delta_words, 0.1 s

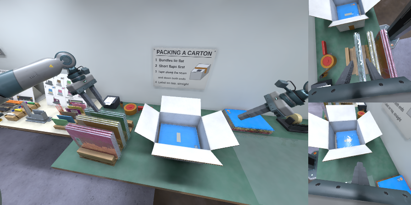R 455 395 406, -50 82 28, 49 0 87, 0. L -306 378 473, 34 94 -7, -22 0 -98, 48. Base. Camera 637, 0 59 80, 100 0 0

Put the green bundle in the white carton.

R right 0 L right 11 down 33 near 3 tipaway 0 B500500500
